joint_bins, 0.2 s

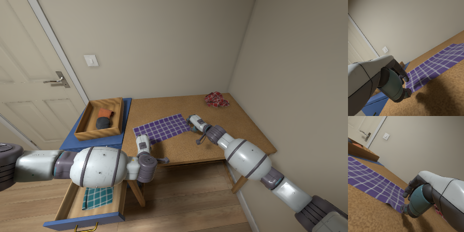R joints 36 39 -34 98 15 -27 30, 784 -198 854, 51 17 -84, 80 27 54, 22, tips 21 37 153, 30 79 154, 6 79 154. L joints 83 37 -112 114 -11 -94 115, 661 110 852, 52 15 -84, -81 -21 -54, 22, tips 21 -37 153, 30 -79 154, 6 -79 154. Torso joints 524. Base. Head -7 41. Camera 165 -10 1506, 75 -9 -66, -12 -99 0

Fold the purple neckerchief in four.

131 133 126 135 134 117 128 54 128 127 128 128 129 128 128 129 128 133 134 127 136 132 138 122 53 128 129 128 128 127 128 128 127 128 129 128 128 128 128 128
